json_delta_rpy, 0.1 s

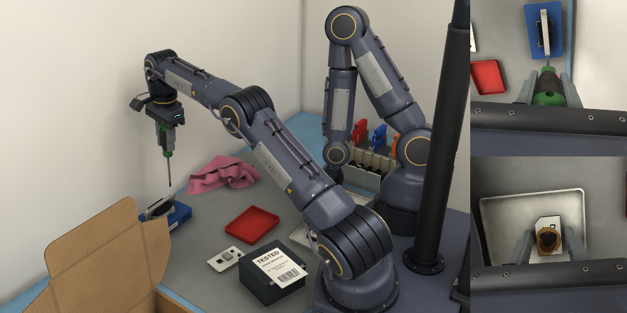R 264 -87 21, 4 31 -95, 99 -12 0, 46. L 657 39 244, 6 3 -100, 96 -26 5, 31. Base. Camera -202 952 939, 49 -70 -52, -83 -55 -5

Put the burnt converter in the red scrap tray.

{"right": {"grip": 0.00}, "left": {"grip": 0.00}}
